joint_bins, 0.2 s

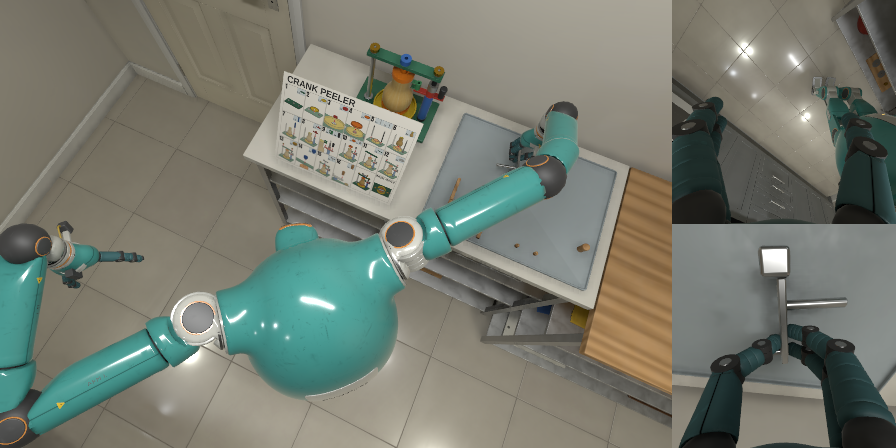R joints 80 110 -118 59 -46 63 74, 220 -775 56, 1 0 -100, 56 83 1, 1, tips 0 -10 145, 12 9 147, -12 9 147. L joints 105 127 -70 127 -60 104 -63, 232 430 277, 0 0 -100, 0 -100 0, 126, tips 0 75 145, 12 -74 147, -12 -74 147. Torso joints 477. Base. Camera -105 -19 1131, 28 -11 -95, -35 -94 0

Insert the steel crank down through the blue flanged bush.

129 129 129 129 127 128 129 0 128 128 128 128 128 128 128 128 128 128 128 128 128 128 128 127 255 128 128 128 128 128 128 128 128 128 128 129 154 128
